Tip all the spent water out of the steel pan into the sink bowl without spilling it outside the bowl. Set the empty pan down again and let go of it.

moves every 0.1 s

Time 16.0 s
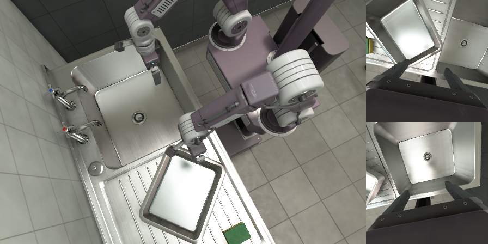C573 R468710366500600500457500590110e519611390 L506717292500600500457500590110e555612308

R501499500500500500460 L501499500500500500460
R501502493497500499460 L505502492502498503460
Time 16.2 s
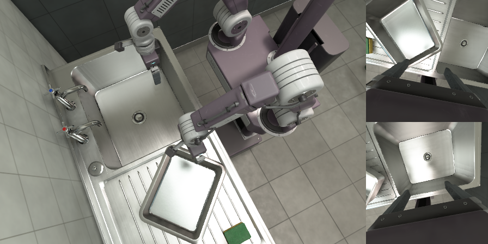C573 R468710366500600500457501590092e519611390 L506718292500600500457500590110e555612308

R501507482492501497460 L511505480505496508460
R501511471487502496477 L517508468508493512460
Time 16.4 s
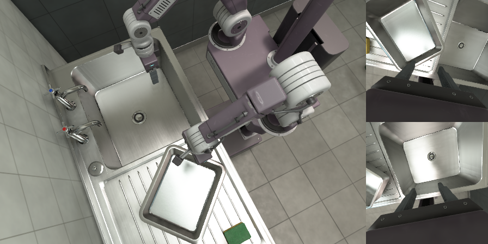C573 R468713361503600492458508590055e517612389 L509719287492600505454492588059e558612306

R501512464483503495500 L520509461510491514484
R502513461481503495500 L521510458512491516500
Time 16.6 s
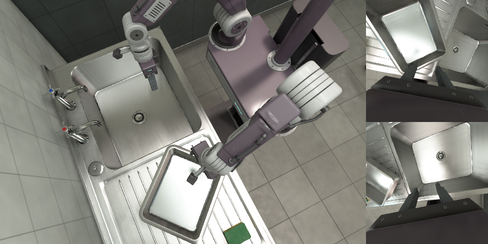C573 R468716353507598479461522589054e513614388 L513721278481597513449479583054e561611301

R501514460480503494500 L520511457512490517500
R501514460479503494500 L520511457511490517500
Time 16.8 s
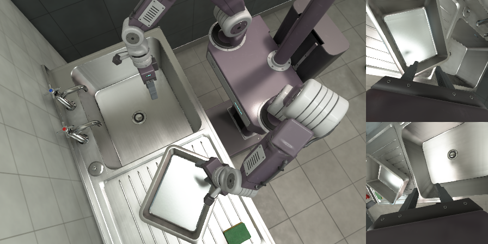C573 R469718346510595469463532587054e509616387 L516723271470594519447467578054e564613292

R501513461478503494500 L519510458511489518500
R502513462478503494500 L517509460512489518500
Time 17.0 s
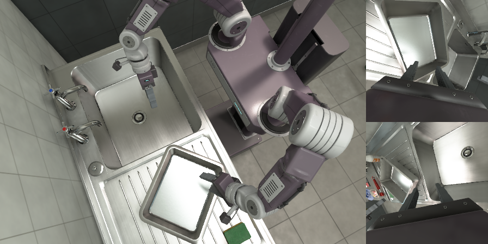C573 R469721338513588455467547582054e504619386 L520726262456587524446453570054e567617282

R502512462477503493500 L516509461513489518500
R502511463477503493500 L515508462513489519500
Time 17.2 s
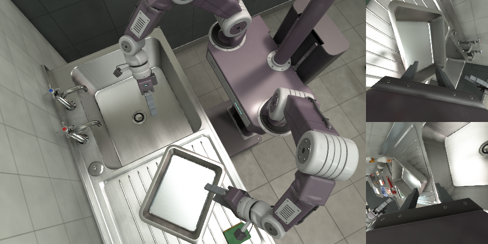C573 R469725327518576437473565571054e498624385 L524728251440574529449436557054e572624271

R502510465478504494500 L513508464513489519500
R502510467478504494500 L511507467512489518500
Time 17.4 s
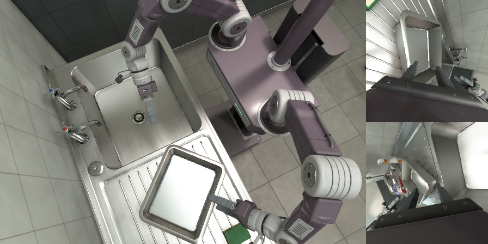C573 R470727319519565426478576561054e493630383 L527730243427561531455424546054e578633261

R503509469477504494500 L510506469512488518500
R503508471477504494500 L509505471513488519500
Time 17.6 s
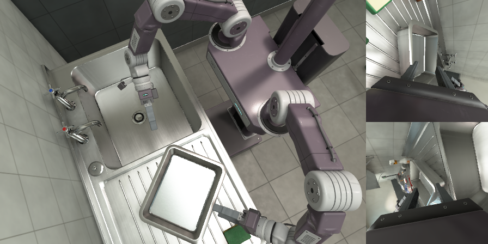C573 R470729312520551416483586548054e487637381 L529731235417548529463414535054e583643254

R503508472477503493500 L507505473513488519500
R503508473477503493500 L506505475513488519500
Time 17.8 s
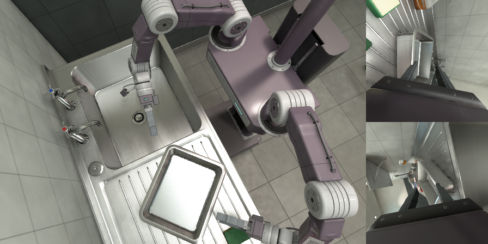C573 R471731306521535409489594533054e482647379 L530733229409532526473406523054e588655249

R503507475478504493500 L504505476513489519500
R503506479480504494500 L503504480512490517500
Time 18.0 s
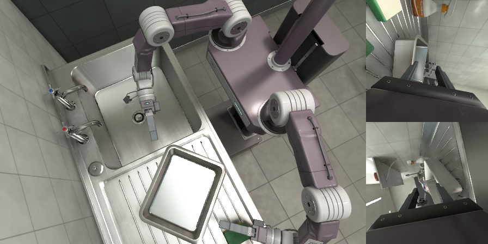C573 R471733300520520404494598519054e479658375 L531734224404517521485402512054e592667246

R503504483483503495500 L502502485510491514500
R503503489486502496500 L501501490508493511500
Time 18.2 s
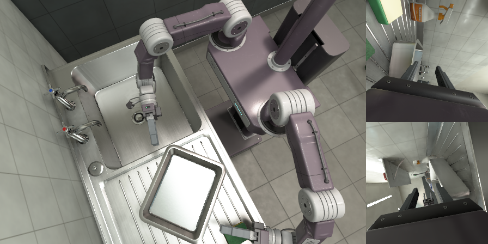C573 R472734296518508402498600507054e478667373 L532734221402506516494400504054e593676246

R503502493490502497500 L501501494506495508500
R501501497494502499500 L501500497503497505500
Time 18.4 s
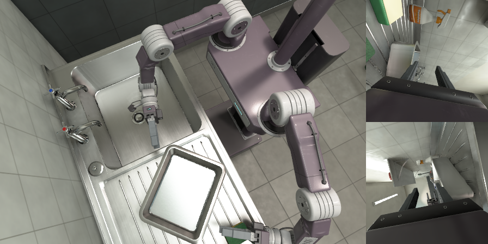C573 R472735295517501402500600501054e478673371 L532735219401501513500400500054e594681246

hold
L500499501500499500500
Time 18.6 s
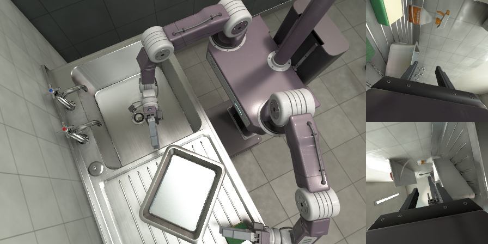C573 R472735295517500401499600500054e478674371 L532735219401500513500400500054e594682246

hold
R501499501
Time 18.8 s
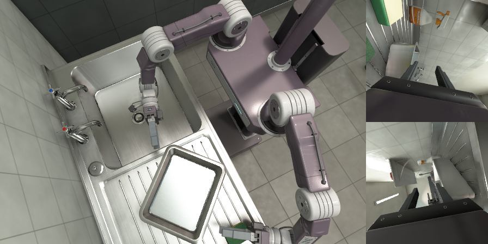C573 R472735295517500401499600500054e478674371 L532735219401500512500400500054e594682246

hold
L500498502
R501498502
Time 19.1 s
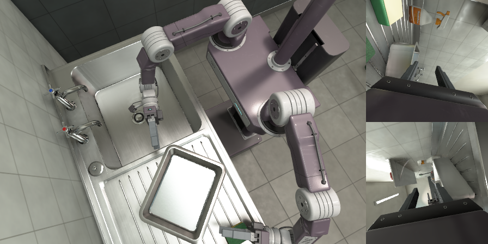C573 R472735295517500401499600500054e478674371 L532735219401500512500400500054e594682246

L500498502
R501499502 L501498502
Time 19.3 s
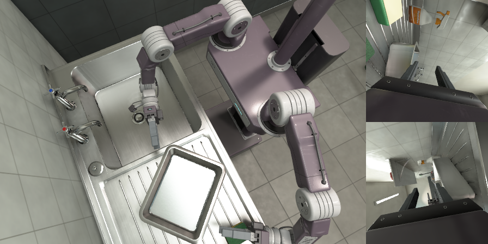C573 R472735295517500401499600500054e478674371 L532735219401500512500400500054e594681246

hold
hold
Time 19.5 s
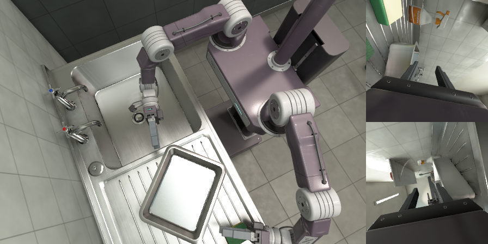C573 R472735295517500401499600500054e478674371 L532735219401500512500400500054e594681246

R503509501 L501509502
R505519500 L500519503
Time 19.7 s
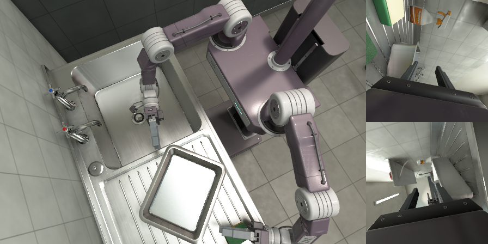C573 R473736295517500401499600500054e478675370 L532736219401500512500400500054e594683246

R507525495 L496525504
R508527491 L491527505
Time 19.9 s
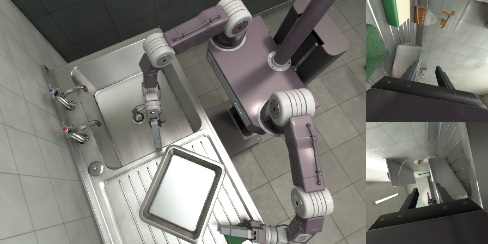C573 R474743293517500401500600500054e478681369 L531743220401500512500400500054e594689246

R508522486500500500500 L485522505
R509514484 L480513505
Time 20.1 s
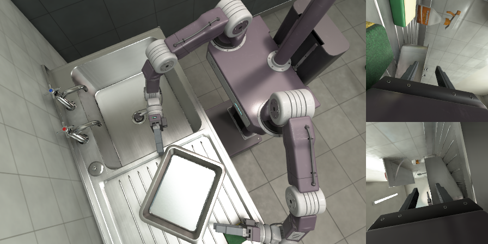C573 R476748289517500402500600500054e480686367 L527748221401500513500400500054e591694247

R507507486 L482506505
R505502489 L486502505
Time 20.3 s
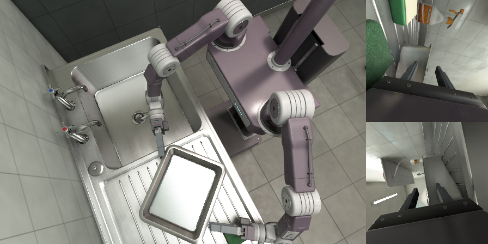C573 R477749286517500401500600500054e482688364 L523749222401500512500400500054e589695247

R504499493 L491500503
R503499497500500500500 L495499502
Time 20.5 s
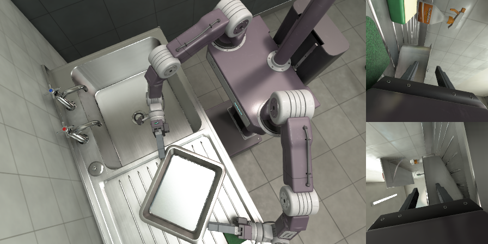C573 R478749285517500401500600500054e483689363 L521749222401500512500400500054e587695247

R503499499
hold
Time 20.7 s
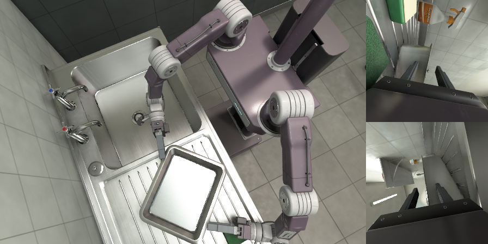C573 R478749285517500401500600500054e483689363 L521749222401500512500400500054e587695247

L501499502
hold
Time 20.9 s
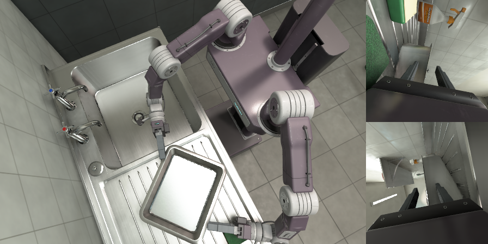C573 R478749284517500401500600500054e483688363 L521749222401500512500400500054e587695247

hold
R501499501500500500460 L500498501500500500460
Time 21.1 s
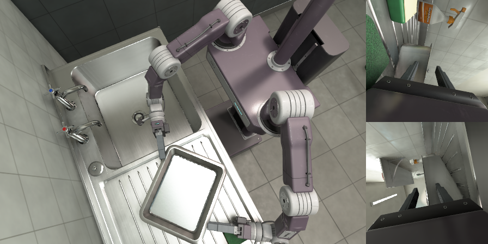C573 R478749284517500401500600500054e483688363 L521749222401500512500400500054e587694247

R501499501500500500460 L501499501500500500460
R501499501500499500460 L501499501500500500460
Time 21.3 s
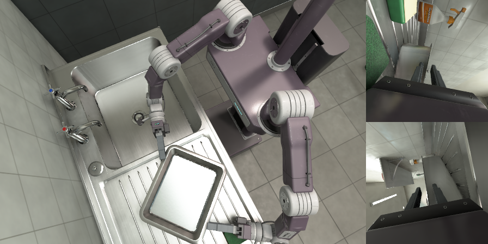C573 R478749284517501401499600500021e483688363 L521749222401500512500400500014e587694247

R501498501500499499464 L501499501500500500476
hold
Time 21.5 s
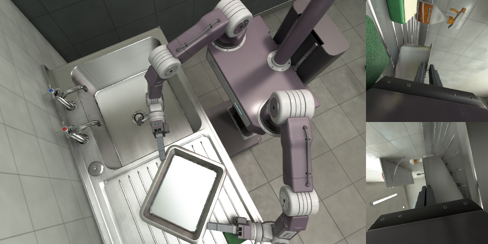C573 R478749284517500402500600500002e483688363 L521749222401500512500400500014e587694247

R502500502500500500500
hold
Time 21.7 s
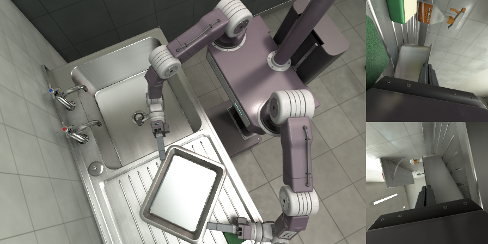C573 R478749284517500401500600500002e483689363 L521749222401500512500400500002e587695247

hold
L500498502
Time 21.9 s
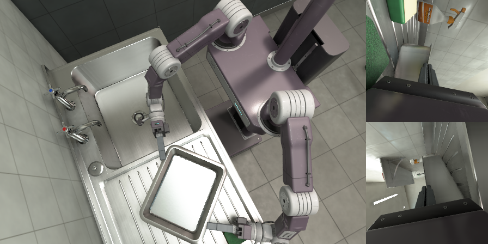C573 R478749284517500401500600500002e483689363 L521749222401500512500400500002e587695247

R501496501 L500495502
R502491501 L500490502
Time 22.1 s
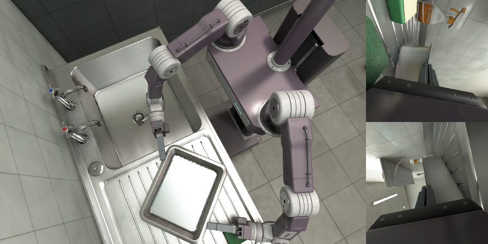C573 R478749284517500401500600500002e483688363 L521749222401501512499400500002e587694247

R501484501 L500483502
R501479502 L501478503
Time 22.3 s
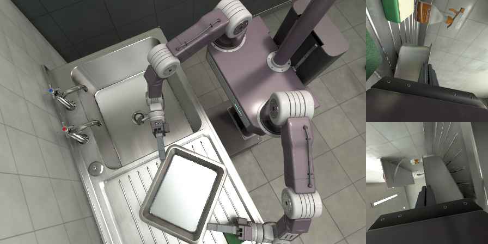C573 R478746284517501401501600501002e483685362 L521747222401501512499400499002e587690246

R502480502 L501479503
R502485502 L501483502
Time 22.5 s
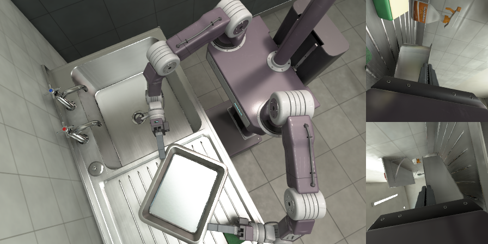C573 R478742284517501401501600501002e482681362 L521743222401501512499400499002e587686245

R501490501 L500489502
hold
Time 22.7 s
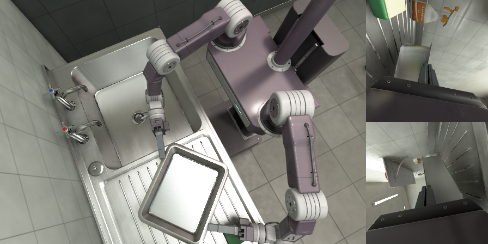C573 R478740284517500401500600500002e482680362 L521740222401501512499400500002e587684245

hold
hold
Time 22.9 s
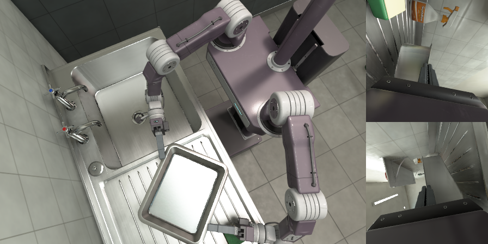C573 R478741284517500401500600500002e482679362 L521741222401501512499400500002e587684245

R501490503 L499489504
R500482506500500501500 L497481506500501501500
